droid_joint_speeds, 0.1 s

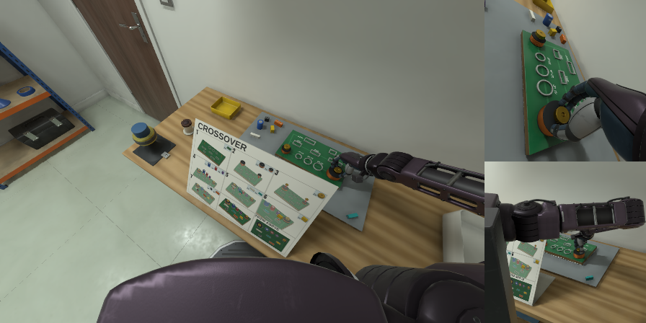R joints 93 85 -127 108 56 -24 33, 420 -365 70, -1 0 -100, 98 20 -1, 31, tips 13 18 105, 20 61 106, 5 61 105, -8 34 53, -18 33 48. Torso joints 697. Base. Camera 120 -4 604, 54 0 -84, 0 -100 0

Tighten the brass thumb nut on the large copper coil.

[0.02, -0.06, 0.01, -0.34, 2.11, -0.02, -2.77, 0.62, 0.000, 0.000, 0.000, 0.000, 0.000, 0.000, 0.000, 0.000, 0.000, 0.000, 0.000, 0.013, 0.000, 0.000, 0.000, 0.000, 0.000, 0.000, 0.00]
